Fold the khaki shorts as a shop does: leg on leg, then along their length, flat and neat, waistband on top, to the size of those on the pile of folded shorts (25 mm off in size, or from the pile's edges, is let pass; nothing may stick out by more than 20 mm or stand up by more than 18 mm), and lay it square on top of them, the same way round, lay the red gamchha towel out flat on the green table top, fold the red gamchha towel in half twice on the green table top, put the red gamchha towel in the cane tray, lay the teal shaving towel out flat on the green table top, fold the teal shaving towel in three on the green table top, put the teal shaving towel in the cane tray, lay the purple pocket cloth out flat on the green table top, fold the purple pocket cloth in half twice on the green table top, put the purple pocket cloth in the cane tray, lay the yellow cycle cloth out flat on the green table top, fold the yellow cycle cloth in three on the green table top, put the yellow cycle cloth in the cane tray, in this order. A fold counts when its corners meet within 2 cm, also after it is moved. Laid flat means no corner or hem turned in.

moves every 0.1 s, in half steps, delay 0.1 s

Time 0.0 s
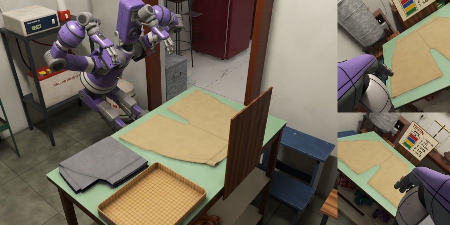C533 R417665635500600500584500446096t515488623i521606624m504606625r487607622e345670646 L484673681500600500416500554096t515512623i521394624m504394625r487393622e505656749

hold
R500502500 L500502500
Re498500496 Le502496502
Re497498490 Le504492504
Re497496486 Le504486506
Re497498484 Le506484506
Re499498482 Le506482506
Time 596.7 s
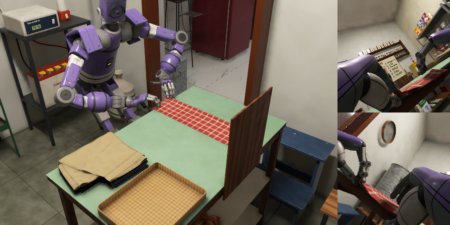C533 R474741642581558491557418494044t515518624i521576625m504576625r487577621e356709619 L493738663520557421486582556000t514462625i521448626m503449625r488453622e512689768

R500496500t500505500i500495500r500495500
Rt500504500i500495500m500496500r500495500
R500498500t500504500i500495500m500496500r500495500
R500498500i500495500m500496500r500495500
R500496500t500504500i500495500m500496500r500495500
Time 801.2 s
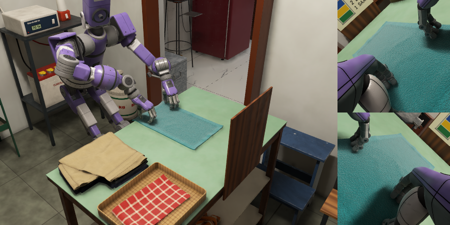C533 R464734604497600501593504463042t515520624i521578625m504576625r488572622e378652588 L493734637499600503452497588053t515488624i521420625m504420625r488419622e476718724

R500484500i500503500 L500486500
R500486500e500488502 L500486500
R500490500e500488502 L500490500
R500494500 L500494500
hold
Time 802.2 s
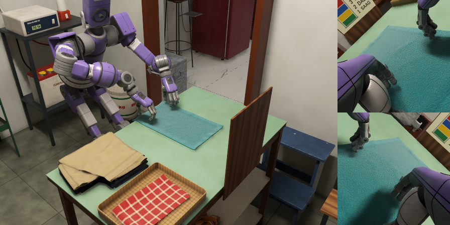C533 R463730604500600500594500465054t515512624i521581625m504582626r488582622e375651588 L492730638500600499453501588054t515487625i521419625m504419625r488419622e476718725

R471490518494494472500 L479490525475506489500
R469490520494494470500 L478490527473506490500
R469492518494492470500 L478492529471506490500
R471496518492492470500 L480496527471508490500
R473500518492492470500 L479498525473508488500
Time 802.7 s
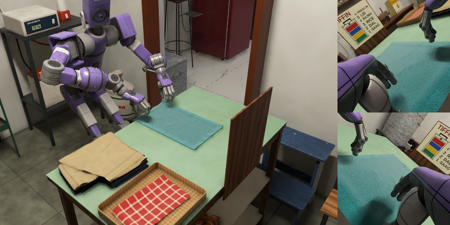C533 R456728609526596495592474471054t515512624i521581625m504582626r488582622e359661585 L487727644508596475460526588054t515487625i521419625m504419625r488419622e470724743

R473502516494492470500e442544501 L481502525473508488500
R469504514494492470500 L480504527471508490500
R469506516492492470500 L482506529471506490500
R471508516492494470500 L482508529473506490500
R471512514492494470500 L482514527473508490500
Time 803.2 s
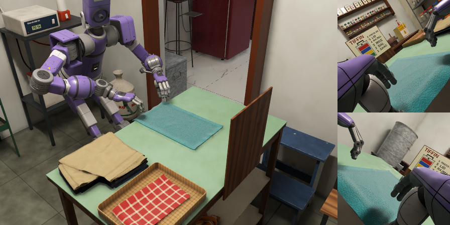C533 R449728613550586491584449479054t515512624i521581625m504582625r488582622e344673586 L482728650515586451469551580054t515487625i521419625m504419625r488419622e459726763

R475512512494492470500 L483514523471508488500
R481514509492492468500 L487516517471508488500
R486518507492492468500 L491518513471508488500
R492528504492492470500e493538512 L494528508471506490500
R494536502492492470500e505536510 L498536506471506490500
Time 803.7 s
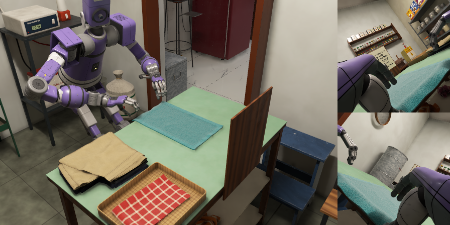C533 R445732615571569490568428488054t515512624i521581625m504582625r488582622e335683590 L479732654519569430480572566054t515487625i521419625m504419625r488419622e449724775

R500538500494492474500 L502538502475506491500
R506534496495494478500 L508534496481506491500
R521522483 L519524483488504495500
R531512474 L530512472
R530504472500500500500 L532504472
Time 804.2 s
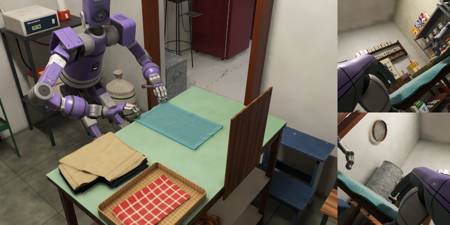C533 R449739612581557491557418494054t515512624i521581625m504582625r488582622e340690591 L483739651520557420487582555054t515487625i521419625m504419625r488419622e452724773

R523502479 L525500480
R511500489 L512498491
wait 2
L500500500
Rt500505500i500497500m500497500r500497500 Lt500497500i500503500m500503500r500503500
R500498500t500507500i500495500m500495500r500495500 Lt500495500i500505500m500505500r500505500
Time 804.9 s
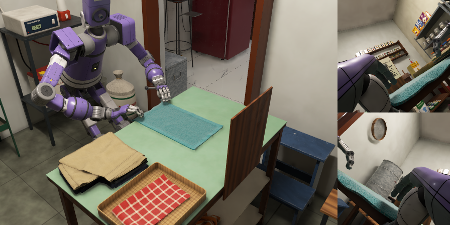C533 R452739609581558491557418494053t515513624i521581625m504581626r488581622e342690591 L486739648519557420487582556053t515487625i521419625m504419625r488419622e455724771

Ri500495500m500495500
R498498500t500505500i500495500m500495500r500495500 L498498500t499496500i500505500m500505500r500505500
R498498502t500504500i500495500m500495500r500495500 L498498502t499496500i500505500m500505500r500505500
R498496502t500504500i500495500m500495500r500495500 L498496502t500496500i500505500m500505500r500505500
Rt500504500i500495500m500495500r500495500 Lt500496500i500505500m500505500r500505500
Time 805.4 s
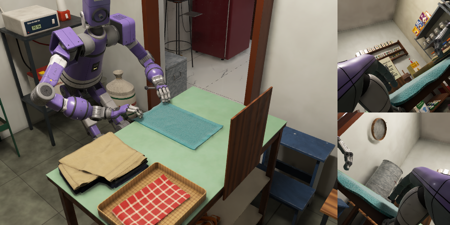C533 R452738610581558491557418494037t515521624i521573625m504573626r488573622e342690591 L486738648519557420487582556038t515480625i521427625m504427625r488427622e454724771

R498498500t500504500i500496500m500495500r500495500 L498496500t500495500i500505500m500505500r500505500
R498498502t500504500i500496500m500495500r500495500 Lt500495500i500505500m500505500r500505500
R498496502t500504500i500496500m500495500r500495500 L498498502t500495500i500505500m500505500r500505500
Rt500505500i500496500m500495500r500495500 L498498502t500495500i500505500m500505500r499505500
R498498500t500505500i500495500m500495500r500495500 L498496502t500495500i500505500m500505500r499505500
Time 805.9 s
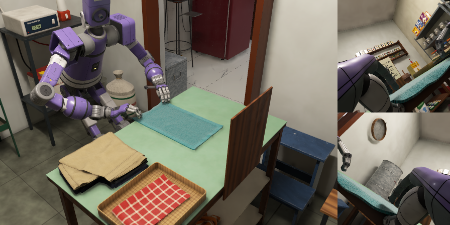C533 R451738610581558491557418494025t515526625i521566625m504565626r488566622e341689591 L485738648519557420487582556024t515474625i521435625m504435625r488435622e454724771

R498498502t499500500i500495500m500495500r500495500 Lt500495500i500505500m500505500r500506500
Rt500499500i500495500m500494500r500495500 L500498502t500500499i500505500m500505500r500506500
R500498500i500495500m500494500r500495500 L500498502i500505500m500505500r500506500
R498498500i500495500m500494500r500495500 L498498500i500505500m500505500r500506500
R498496502i500495500m500494500r500495500 L498498500i500506500m500505500r500506500
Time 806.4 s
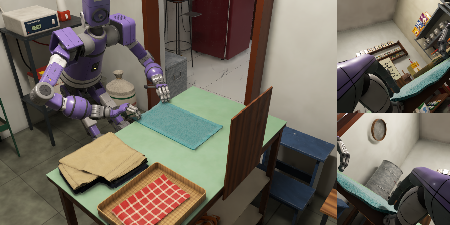C533 R451737610581558491557418494017t515526625i521559625m504557626r488558622e341689591 L485737649519557420487582556015t515473624i521442626m504442625r487443622e454724772

Ri500495500m500494500r500495500 L498498502i500506500m500505500r500506500
R498498502i500495500m500494500r500495500 L498498502i500506500m500505500r500506500
Ri500495500m500494500r500495500 Li500506499m500505500r500506499
R498498502i500494500m500495500r500495500 L496498500i500506499m500505500
R498498502i500494499r500495500 L496498502m500505500
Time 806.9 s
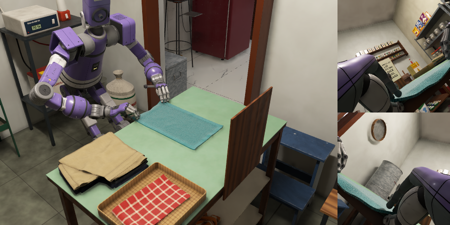C533 R450737611581558491557418494009t515526625i521552626m504548626r488550622e340689591 L484736649519557420487582556008t515473624i521451625m504450626r487452621e453724772

R498498502t500505499i500498499m500499499 Lt501486497i499507497m500503498r500501500
Rt501518495i499493497m500496497 Lt502472492i498514494m500506496
Rt503531489i498486493m500492495 Lt504464485i497517490m501509494
Rt504536484i498483491m501490494 Lt504465485i498518490
Lt504466485
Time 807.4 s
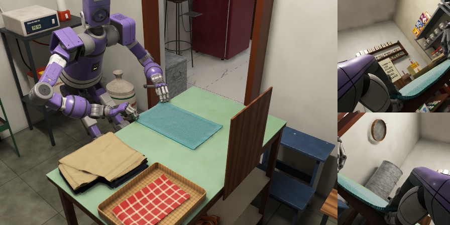C533 R450736611581557491557418494000t516533624i521546624m503544624r488547622e340689591 L484736649519557420487582556000t516467623i521452625m505454624r487453621e453724773

Rt503534484i497483491m502493496
Rt503533485i497481490 Lm499508496
R500496500502500502500 L500496500502500504500
R500486500506500506500 L500486500506500508500t503467485m499509495
R500474498511500513500t503533484i497480489 L500472500511500513500
R500460498517500519500e483458491 L500460500517500519500
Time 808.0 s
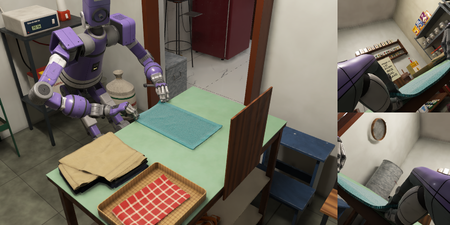C533 R450735611580560493559420491000t517535624i522548625m504544624r488547622e338686591 L484735649517560422484580558000t516466624i521452625m506454624r487453621e455723773

R500452500519500523500i497479489e485452491 L500452500519500523500m500509495
R498448502519500523500e486452493 L500446500519500523500
R498446502519500523500e486450493 L500446502519500521500
R498448502517500519500e490448493 L498446502517500519500
R498448502515500517500e494448494 L498446500515500517500
